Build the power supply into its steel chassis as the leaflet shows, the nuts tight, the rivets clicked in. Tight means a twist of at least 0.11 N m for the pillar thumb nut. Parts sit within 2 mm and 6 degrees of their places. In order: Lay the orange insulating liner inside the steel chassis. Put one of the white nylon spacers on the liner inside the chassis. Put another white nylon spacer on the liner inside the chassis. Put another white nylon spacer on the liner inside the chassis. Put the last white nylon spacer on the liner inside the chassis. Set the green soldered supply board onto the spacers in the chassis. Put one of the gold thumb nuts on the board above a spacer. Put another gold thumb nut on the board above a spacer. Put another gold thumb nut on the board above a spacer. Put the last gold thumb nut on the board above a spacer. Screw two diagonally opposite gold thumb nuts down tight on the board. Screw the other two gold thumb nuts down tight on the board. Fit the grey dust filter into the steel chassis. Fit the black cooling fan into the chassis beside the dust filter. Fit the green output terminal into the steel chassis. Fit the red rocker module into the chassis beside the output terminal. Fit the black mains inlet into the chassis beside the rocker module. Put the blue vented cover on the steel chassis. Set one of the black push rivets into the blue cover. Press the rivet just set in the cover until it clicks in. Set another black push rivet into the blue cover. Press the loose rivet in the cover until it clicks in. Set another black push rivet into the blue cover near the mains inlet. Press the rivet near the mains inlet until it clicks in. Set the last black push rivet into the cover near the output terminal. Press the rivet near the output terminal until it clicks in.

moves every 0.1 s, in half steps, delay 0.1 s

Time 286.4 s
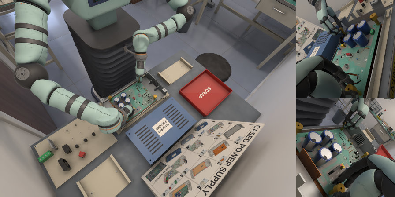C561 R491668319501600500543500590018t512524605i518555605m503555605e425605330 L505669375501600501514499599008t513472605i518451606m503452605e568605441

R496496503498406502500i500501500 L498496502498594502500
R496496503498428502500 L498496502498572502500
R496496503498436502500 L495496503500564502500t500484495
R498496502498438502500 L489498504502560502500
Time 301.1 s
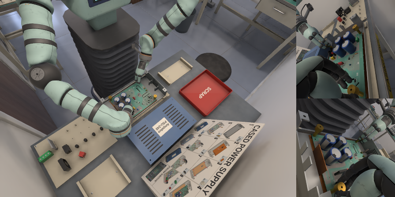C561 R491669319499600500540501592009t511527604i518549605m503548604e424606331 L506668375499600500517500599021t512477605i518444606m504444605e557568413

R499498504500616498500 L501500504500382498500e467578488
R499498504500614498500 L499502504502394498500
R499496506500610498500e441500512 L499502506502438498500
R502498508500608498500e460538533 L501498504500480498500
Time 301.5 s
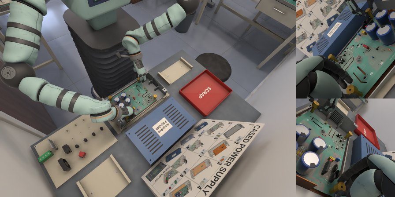C561 R491669319499600500596501527009t511528604i518550606m503548604e403606332 L506668375500600500438500578020t513477605i518445606m503444605e551584411

R502498508500610498500t506512496e482572551 L502496502498496500500
R504496507498608498500
R503494505498570498500
R501494506498524498500
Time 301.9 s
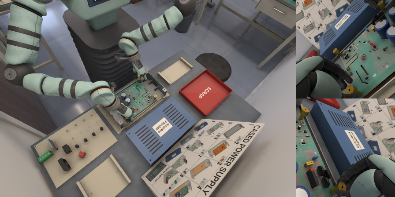C561 R491669319500600501586501448009t511528604i518550606m503548604e399617341 L506668375500600500431500572020t513477605i518445606m503444605e550585410

hold
R503496505
Rt504509497i500493497m500498499 L499498504t500497500i500504500m500502500
Rt501503499i500498499m500499500 Lt500495500i500506500m500504500
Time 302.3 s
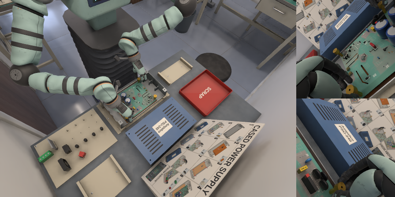C561 R491668319501600501579500439009t511527604i518550606m503548604e399620343 L506668375500600500431500572020t513477605i518445606m503444605e550585410

R503496505500490500500t500499500i500501500m500501500 L499498504500502500500t500495500i500506500m500504500
R502494508500450502500t500499500i500502500m500502500 Lt500499500i500507500m500505500
R500492508498408502500t501499500i500502500m500503500 Lm500505500
R498492502500392500500t501498500i500503500m500502500 L500498502500502500500i500502499m500505500
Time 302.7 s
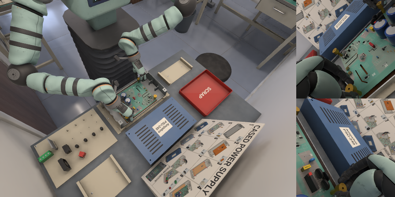C561 R492668320500600501588500453012t511526604i518551606m503550605e398616340 L506669375500600500431500573013t513474605i518450606m503449605e550585410

R498494498500390500500t500497500m500502499e532456465 L501498504500508500500m500505500
R500494498500388500500t500498500 L501498504500544500500t500495499i499506498m500500499
R501496504502386500500i500503500m500502500 L499498504500584500500t500490498i499510498m500501499
R501496506502384500500t501500500i500502500m501502501 L499496504498606500500t500487496i499511497e546450523
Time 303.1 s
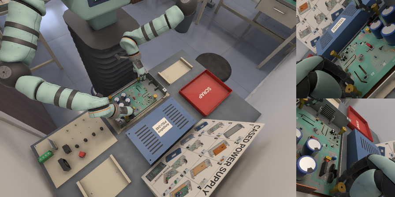C561 R491668319499600500590501543017t511523604i518554606m503553604e408606331 L506669375500600501450500587011t513475605i518451606m503452605e555582413

R501494504500384500500 L501496504498614500500t500487496i499511496m500503498e536434517
R500496502500384502500 L501496504500616500500t501486495i499512495m500504498
R498496502500382502500m500501500 L501496506500616500500e511442506
R499496504498382502500 L501496506500616500500
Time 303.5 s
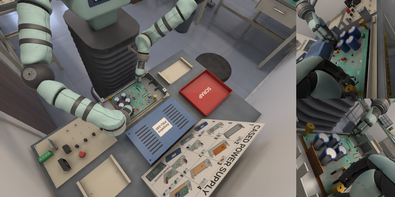C561 R491668319500600501535499594019t512523604i518556606m504555605e425605330 L506669375500600500522500597009t513473604i518452606m503452605e560572416

R499496504496384503500 L503496505500616500500
R498498502496384503500 L503496504500616500500
R498500502498388502500 L503496504500616500500
R498500502498426502500 L505496503500616500500
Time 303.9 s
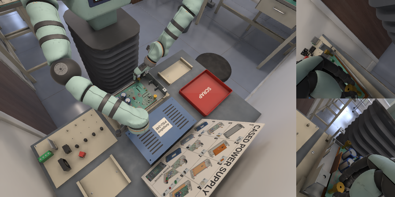C561 R491668319501600501441500581019t512523604i518556606m503555605e448602335 L506669376500600499594500534008t512472604i519453606m503452605e558568414

L505496503500614500500
R498496502 L502496502500614498500
Rt501500501 L500496502500608498500t504489497m501506498e433528461
L500496502502568500500
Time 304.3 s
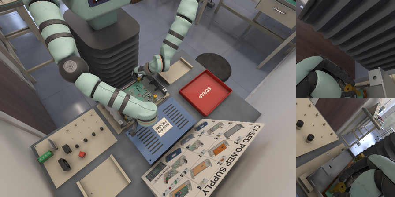C561 R491668319500600500425500566019t512523604i518556606m503555605e450602336 L506669376499600499586500449008t511472604i519452606m503451605e546574406

L501496504502524500500
L503496504
hold
Rt500503500i500497500m500498500 Lt502489497i498509497m501504498
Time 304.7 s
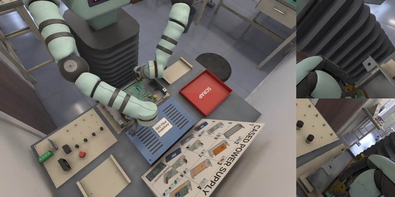C561 R491668319500600500425500566020t513523605i518556606m503555605e450602336 L506669376499600501574501433008t512473604i519453606m503452605e543575405

Rt500506500i500494500m500495500 Lt501496499i499503499m500502499
L503496504498492498500t500501500i500499500m500499500
R499498504t500506500i500494500m500495500 L501494504498454498500t500502500
Rt500501499i500499499m500495500 L501492504500412500500t500502500i500499500m500499500
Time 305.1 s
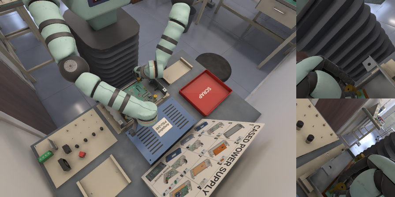C561 R491668319500600500425500566012t513527605i518552606m503552605e450602337 L506669376500600500575500434010t512473604i519451606m503450606e544574405

R501496504500502500500t500504499i500498499m500499500 L501492504500390502500t501503500i500498500m500498500
R499496504500508500500t500509497i500495498m500499499 L498494502500384502500t501504500i500495499m500495499
R499496504500542500500t500514496i499491497m500498498 L496496501500382502500t501503500i499493499
R498496502500584500500 L496496501500382502500t500501500i499494499m501497499
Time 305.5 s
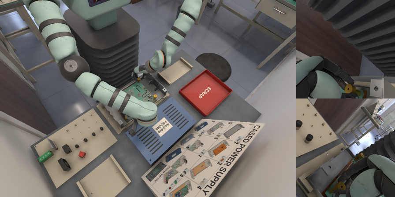C561 R491668319500600500430500572010t513527605i518551605m503550605e449602336 L506668376500600500599500513018t512477604i519448606m503446605e559569415

R497496505500608500500t501514496i499491497m500498499 L496494501500382502500i499497499
R497496507500614498500t502515495i499490497m500498499 L496494501500380500500t500499500i499500500m501500500
R497496507500614498500 L498496502500382500500i500501500m500501500
R499496506500614500500e395514487 L503498505500382500500e485530487
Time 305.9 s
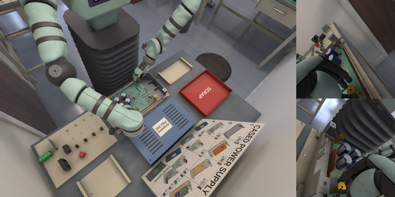C561 R491669319500600500504500600009t512528605i518549605m503549604e431605331 L505668375500600500552500585021t512477604i518444605m504444605e557565413

R501498506500614500500 L503498505500382500500i500501500e478546484
R501498506500614498500t504516495 L503498504500382498500
R501496504500614498500 L503500505500382498500e484594501
R501498504500614498500 L501502506500388498500e481602508
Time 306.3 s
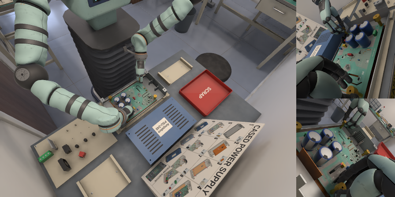C561 R491669320499600500572501569008t511528605i518549605m503549604e413606331 L506668375499600500478500598020t512477604i518444605m504445605e554574411

R503498505500612498500 L504502507502428498500
R504498507500608498500e455532530 L501498506500474498500
R504498507500610498500e475570550 L501498504500494500500
R503496504498612498500e499582557
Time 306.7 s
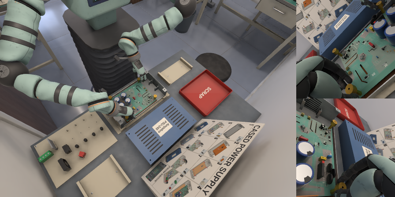C561 R491669320499600501598501481008t511529605i518549605m503550605e398612337 L506669375500600500431500573020t512477604i518445605m504445605e550587412

R502496502498578498500t506515495m501496499
R502496502498532498500
hold
hold
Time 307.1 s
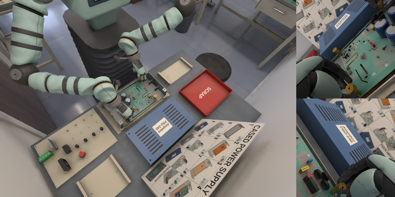C561 R491668320501600501579500439008t511529605i518549605m503550605e399620343 L506669376500600500431500572020t512477604i518445605m504445605e551587411

Rt505513495i499492497 Lt500499500i500501500m500501500
R501496504498490502500t502506499i500497499m500499500 L500496502498502500500t500495500i500505500m500504500
R501494506498448502500t499500500i500501500m500501500
R501494506500406502500t499499500i500501500m500502500 Li500505500m500504500
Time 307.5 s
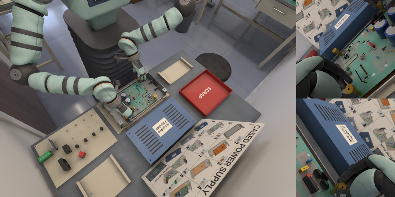C561 R491668320500600501584500446009t512528605i518550606m503550605e398616340 L506668375500600500431500573016t513475604i518447605m504447605e551587412

R499494504500392500500t500498500i500502500m500502500 L500498502500502500500t500501500i500505500m500504500
R498494500500392500500t500498500i500503500m500502500e530458465 L500498502500508500500i500505500m500504500
R500494498500390500500t500495500i500505500m500504500 L501498504500544500500i500500499m500505500
R500494502502386500500t501496500 L501498504500584500500t501494499i500503499m500500499e543464522
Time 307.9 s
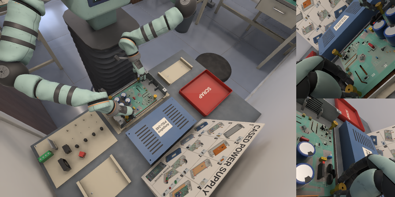C561 R491668320499600500597501524015t511526605i518552606m503553605e404606332 L506669375500600500437500578012t513476605i518451606m503451605e553586413

R501494504502384500500m500502500 L501496504498606500500t501488497i500506498m500500499e546442523
R501496504500384500500t501500500 L499496504498614500500t501483495i499510497m500501499e537434519
R499496504500382500500 L499496504498618500500m500502499e523434512
R498496502500382502500 L501496504500618500500m500504499
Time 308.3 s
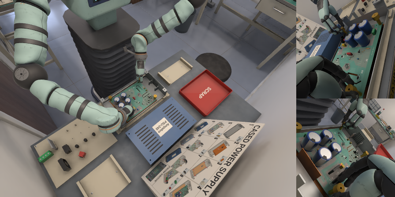C561 R491668320501600500545500589021t512522605i518556606m503556605e425604330 L505669375500600499512501599009t514473604i518452605m503451605e561573416

R500498502498384502500 L503496504500616500500t499486496
R498498502498384502500 L502496502500616500500
R498498502496382503500 L503496504500616500500
R498500502496388503500 L503496504500616500500
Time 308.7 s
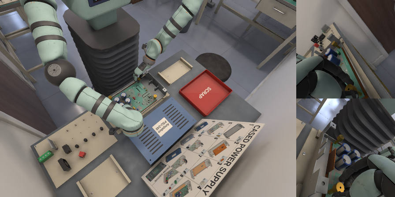C561 R491668320501600501470499595020t512523605i518556606m503556605e442602333 L506669376500600499578501563009t514473605i517451606m503452605e560567416

R498500502498428502500 L502496502500616500500e466524472
R498500500498472502500 L502496502500614498500
L502498500500614498500
R496496503 L500496500502608500500t499489496i500511496m501506497e430532459
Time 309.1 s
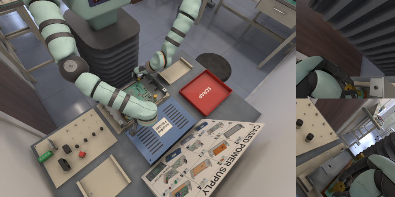C561 R492669319501600501425500566020t512523605i518556606m503556605e450602336 L506669376499600499595500469008t513471604i517451606m503450605e549572407

L500496502502570500500
L500496502500526498500
L500496502t500490497i499508497m501505498
Lt500491497i499507497m500504498
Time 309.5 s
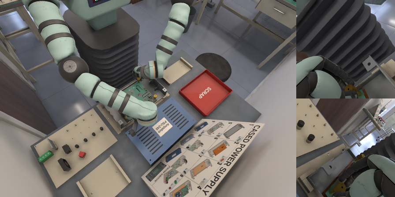C561 R491669319500600500425500566020t512523605i518556606m503556605e450602336 L506669376500600501574501433008t512472604i519452606m503451605e543574404

Rt500505500i500497500m500497500 Lt500492498i499506498
Rt500508500i500494500m500494500 L500496502500498500500t500497499i500502499m500502499
R498496502498502500500 L500496502500492500500t500501500i500499500m501500500
Rt500502499i500494500m500494500 L500494502500456500500t500501500m500499500
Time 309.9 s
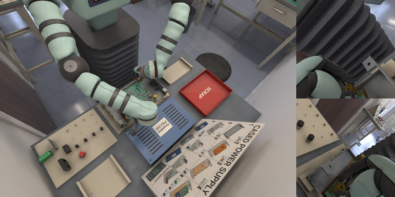C561 R491668319500600500425500566013t512526606i518552606m503552606e449602336 L506669376500600501575500434010t512473605i519451606m503450605e543574405

R498496502500502500500i500498500m500494500 L499492504500414500500t500502500i500499500m500498500
R499496504500502500500t501507498i499497499m500499499 L499492504498392500500t500502500i500498500m500498500
R499496504500508500500t502513497i499494498m500498498 L498494502498384500500t500504500i500495500m500496500
R498496502500544500500t502516496i499492497 L498496500500382502500t500503500i499494500
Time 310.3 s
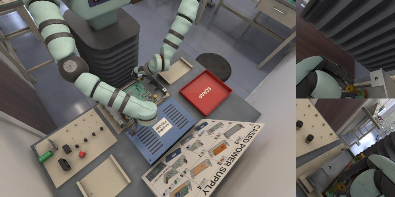C561 R491668319500600500426500568011t512526605i518550606m503549606e449602336 L506668376500600500600500492015t512475605i519448606m503447606e557570413

R496498503500584500500t502516495m500497498 L496496501500384502500i499496500
R497498505500606500500t502514496m501498499 L496496501500384502500t501500500i499499500
R497496507500614500500t502515495i499492497 L496496501500384500500
R497496507500614498500t503516495i499491497m501497499 L498496502500384500500
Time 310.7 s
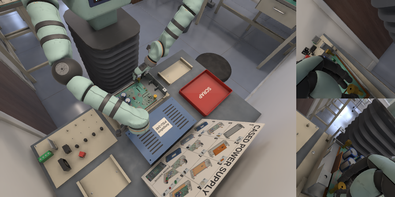C561 R491669319499600499482500598009t511528605i518550606m503549605e437604332 L506668375499600500569500572020t512477605i518444606m503445605e558565414

R499496506500614498500t503518494i499491497e393514487 L501498504500384500500e490536492
R499496506502616500500t504518494 L501498504500384498500e485550489
R499498506502616498500 L501498504500384498500e472562483
R501498504500614498500t505518494 L499502504500384498500e471580489
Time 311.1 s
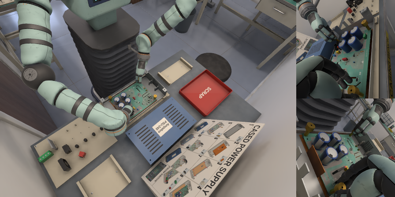C561 R491669319498600500564501577009t510528605i518549605m504549605e413606331 L506668375499600500489500599020t513477605i518444606m503445605e555575412

R501496504500614498500 L499502504500390498500e475604505
R501498506500612498500 L501502504500430498500e486580511
R502498508500606498500e456528525 L501500504500474500500
R504498507500606500500t505516495i499489496m500495498e475566548
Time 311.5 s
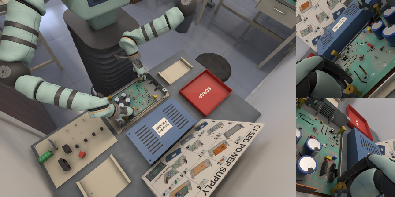C561 R491669320499600500600501502008t511529605i518550606m504550605e399607334 L506668375500600500432500573020t513477605i518444606m503445605e552589413

R503498505500610498500e499580557
R503496504497580496500
R503496504498536498500 L501498504
hold
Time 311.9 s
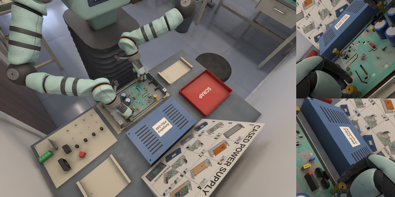C561 R491668320500600501580500440008t511529605i518550606m503550605e399619342 L506668375500600500431500573020t513477605i518444606m503445605e552589413

hold
R501496504t505515495i500491496 Lt500498500i500503500m500502500
R501496504500490500500t502507498i500496498m500498499 L500498502t500494500i500507500m500505500
R501494506500448500500t500499500i500501500m500501500 Lm500505500
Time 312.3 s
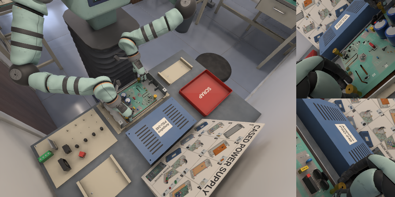C561 R491668320500600501580500440008t511529605i518550605m503549605e399618342 L506669375500600500431500573018t513476605i518445606m503445605e552589413

R499492506500406502500 Lt500497500i500507500m500506500
R499492504500392500500t500498500i499502500m500502500 L500498502500502500500t500500499i500507499m500506499
R500494500500392498500t500498500i500502500m500501500e530460467 L500498502500508500500i500502499m500506499
R500494500500390500500t500496500i500504500m500503500 L501498504500544500500t500492498i500505498m500501499
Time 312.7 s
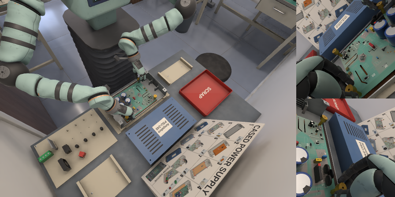C561 R491668320499600500600501503013t511527605i518552605m503552606e401605332 L506669375500600500432500574011t513475605i518452606m503451606e552589413

R500494502500386500500t501494500i500505500m500505500 L499498504498584500500t501486497i499507498m500501499e543462520
R501494504502384500500t501496500i500503500m500502500 L499496504498606500500t501483496i499509497m500502499
R501494504502382500500t502499500i500501500 L501496504498614500500t501483495i499510496m501504498e536430517
R501496504500382500500t501501499 L503496504498616500500i499511496
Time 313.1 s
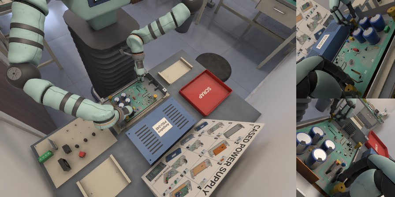C561 R491668320500600500571500570021t511522605i518556605m503556606e413605330 L505669375500600500479500598009t513473605i518452606m503451605e559582416

R499498504498384502500 L503496504500616500500t500485495
R498498502498384502500 L503496504500616500500m500504498
R498496502498382502500 L502496502500616500500
R498498502498382502500 L502496502500616500500
